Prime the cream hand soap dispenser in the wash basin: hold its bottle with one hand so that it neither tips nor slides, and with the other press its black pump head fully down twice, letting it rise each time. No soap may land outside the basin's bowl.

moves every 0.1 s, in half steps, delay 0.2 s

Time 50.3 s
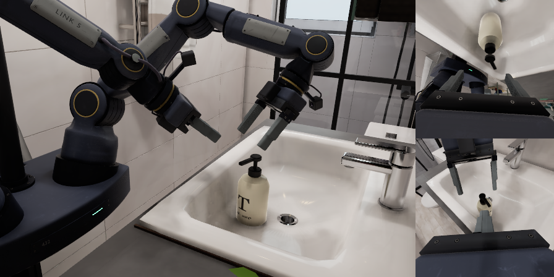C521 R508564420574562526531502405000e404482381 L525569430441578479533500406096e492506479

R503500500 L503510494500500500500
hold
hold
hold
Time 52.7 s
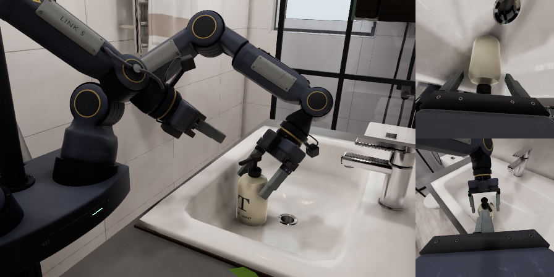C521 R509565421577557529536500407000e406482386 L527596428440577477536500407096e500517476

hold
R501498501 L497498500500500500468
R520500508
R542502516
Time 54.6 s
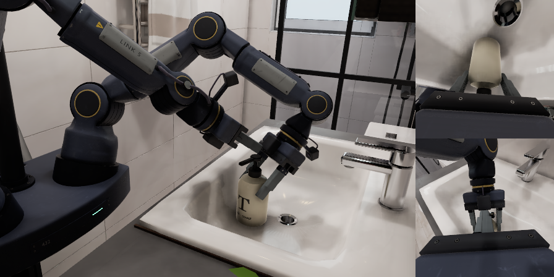C521 R530573429576557529536500407000e426492392 L527598428440576477536500407070e501518476

R496544499
R493544496
R493542496
R493538496
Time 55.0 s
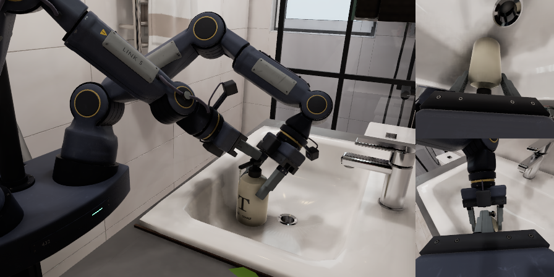C521 R530579429577556530536500407000e427494398 L527598428440576477536500407070e501518476

hold
hold
hold
hold
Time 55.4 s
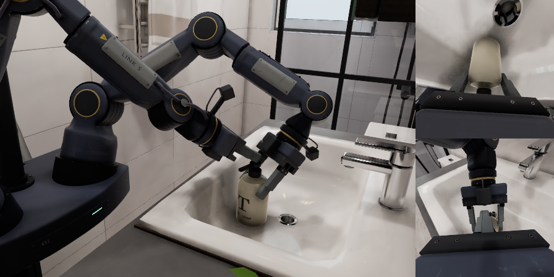C521 R530579429579553531536501407000e427494401 L527598428440576477536500407070e501518476

hold
R493516496
R496494496
R500474497
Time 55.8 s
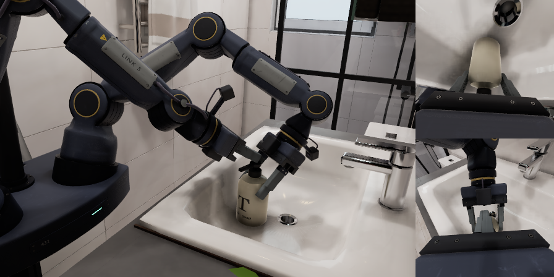C521 R530579429579553531536501407000e427494401 L527598428440577477536500407070e501518476

R499468499
R497478500
hold
hold
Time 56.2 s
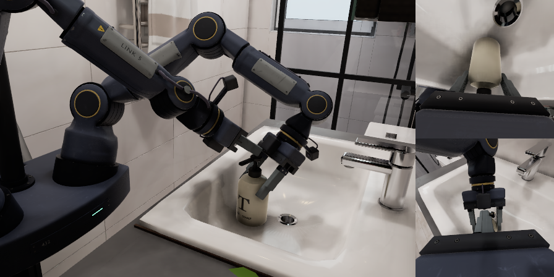C521 R530574429577557529536500407000e426492394 L527598428440576477536500407070e501518476

hold
R496514499
R494530497
R494542497
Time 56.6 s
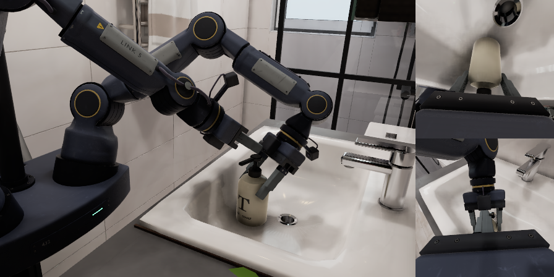C521 R530574429577557529536500407000e426492393 L527598428440576477536500407070e501518476

R493544496
R493544496
R493538496
hold
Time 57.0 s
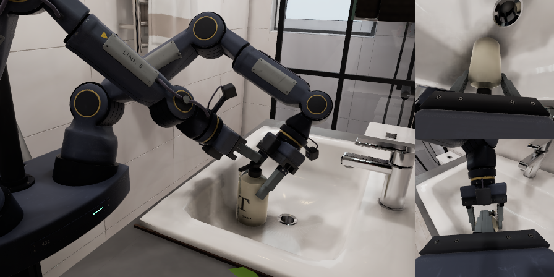C521 R530579429578555530536500407000e427494398 L527598428440576477536500407070e501518476

R493540493
hold
hold
R491536495
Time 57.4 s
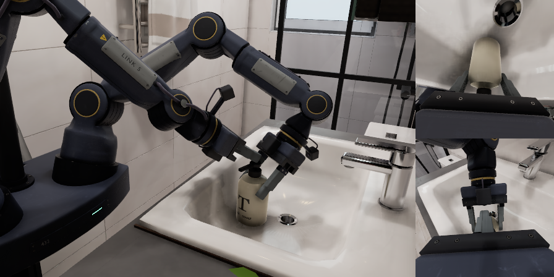C521 R530579429579553531536500407000e427494401 L527598428440577477536500407070e501518476

R494512495
R496488496
R500466497
R497462500
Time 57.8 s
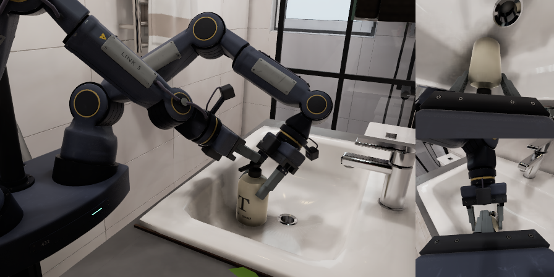C521 R530578429578555530536500407000e427494400 L527598428440577477536500407070e501518476

R499472499
hold
R497496500
hold
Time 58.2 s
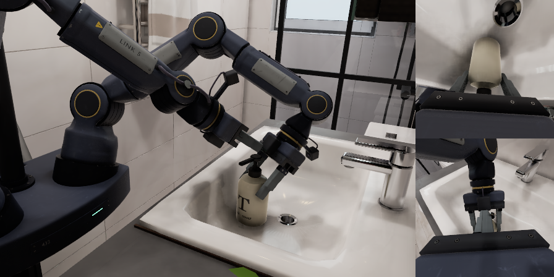C521 R530572429577557529536500407000e425492392 L527598428440576477536500407070e501518476

R493496499500500500540 L497498500500500500526
R473482491500500500540
R450468481500500500540
R434462475500500500540
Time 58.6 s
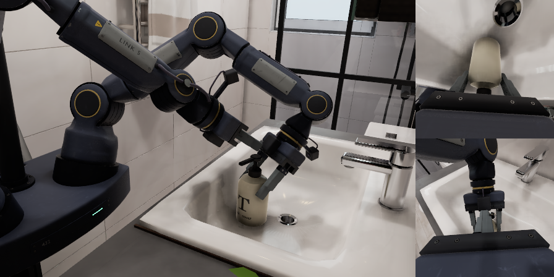C521 R529572429576558529536500407000e425491391 L527598428440576477536500407070e501518476

R428464475500500500540
R425468475500500500540
R425468472500500500540 L499494499
R425470472500500500540 L497476497
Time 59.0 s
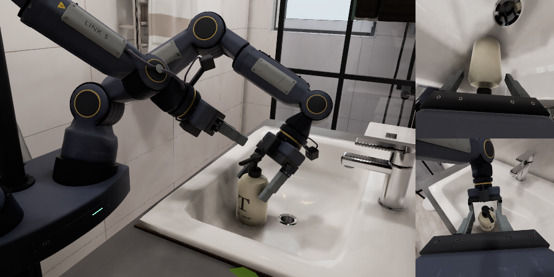C521 R516564424577557529536500407056e413485386 L527598428440576477536500407096e501518476

R427472474500500500532 L497454497
R435478479 L497430500
R454486485 L497416500e481474509
R476492491 L497410500
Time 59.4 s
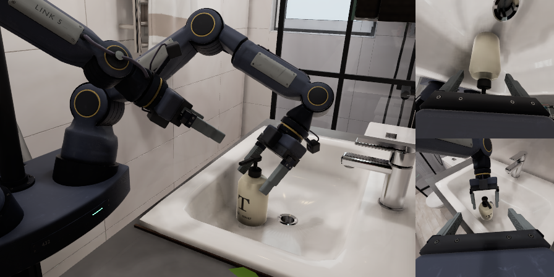C521 R502558418577557529536500407110e398480379 L527591428440576477536500407096e500516476

L494412503
L482414505
L471416511
L465430514
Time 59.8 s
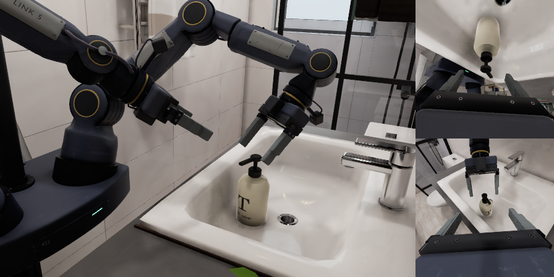C521 R497557416576557529536500407110e392480375 L526573428440577477536500407096e495510478

L467450513500500500500
L479472508
hold
hold
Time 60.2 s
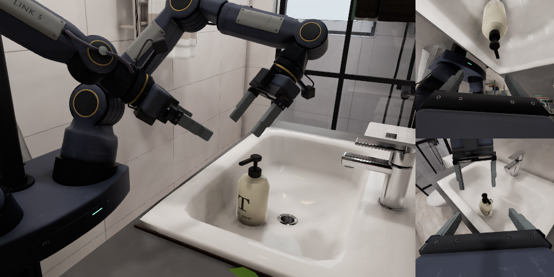C521 R497557416576557529536500407110e392480375 L520560431440577477536500407096e488502481

hold
hold
hold
R497500500
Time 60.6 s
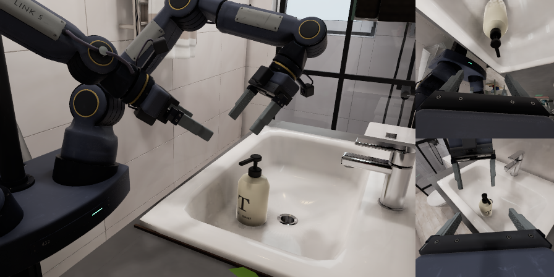C521 R497557416576557529536500407110e392480375 L520560431440577477536500407096e487502481

hold
hold
hold
hold
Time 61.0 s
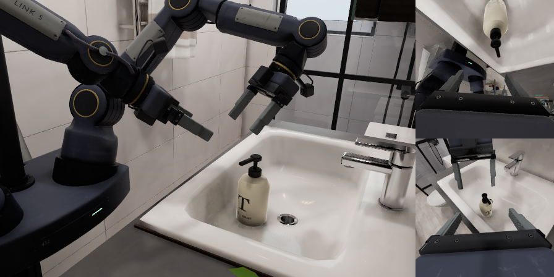C521 R497557416576557529536500407110e392480375 L520560431440577477536500407096e487502481

hold
hold
hold
hold
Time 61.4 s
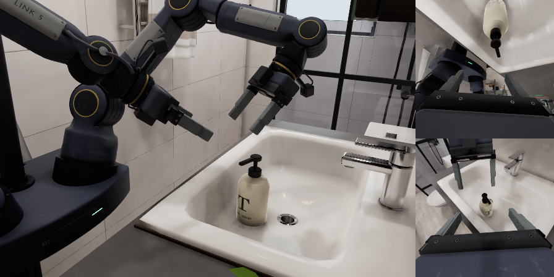C521 R497557416576557529536500407110e392480375 L520560431440577477536500407096e487502481

hold
hold
hold
hold
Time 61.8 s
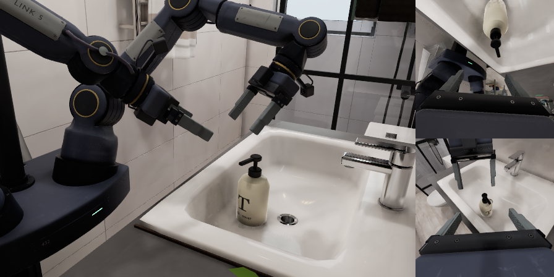C521 R497557416576557529536500407110e392480375 L520560431440577477536500407096e487502481

done
